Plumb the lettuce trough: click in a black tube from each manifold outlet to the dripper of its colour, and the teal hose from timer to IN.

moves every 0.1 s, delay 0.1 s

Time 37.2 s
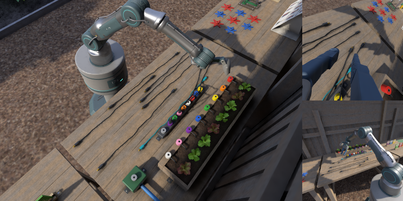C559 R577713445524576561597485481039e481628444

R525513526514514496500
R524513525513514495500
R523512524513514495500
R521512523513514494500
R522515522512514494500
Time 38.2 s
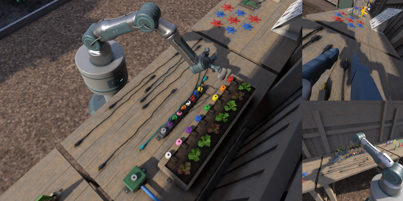C559 R603733472558546568579489440039e495641451

R500501501
hold
hold
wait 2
R498498499
hold
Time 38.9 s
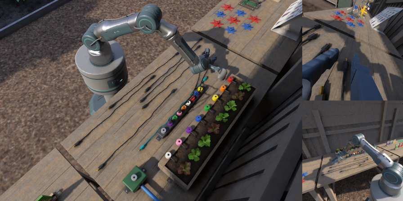C559 R604734473558545567579489439039e496643451

hold
hold
R497501499500499499485
R496504499
R497508499
R498509500500500500491
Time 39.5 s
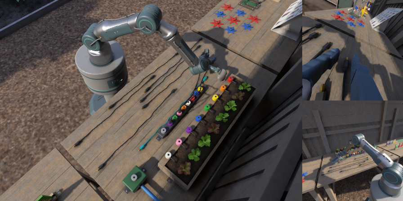C559 R603735472558545568579488440029e497644451

R498509499
R498507499
R499505500
R499504500
R499502500
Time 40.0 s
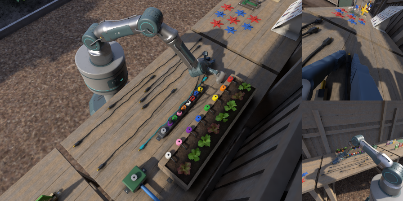C559 R603740472558545568579488440020e498647450

hold
hold
R499501500500500500490
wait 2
R499501500499500500500
R499500500
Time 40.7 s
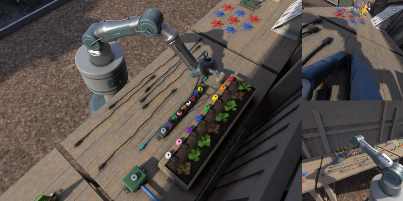C559 R603741472558545568579489440015e498648450

hold
R499500500500500500495
hold
hold
R494486493
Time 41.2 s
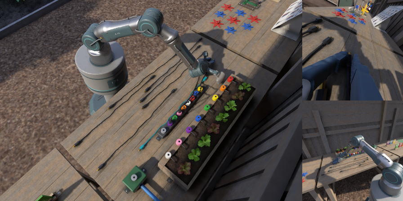C559 R603741472558545568580488441014e498648450

R489471485
R483459477
R481458473
R480461467
R479464464
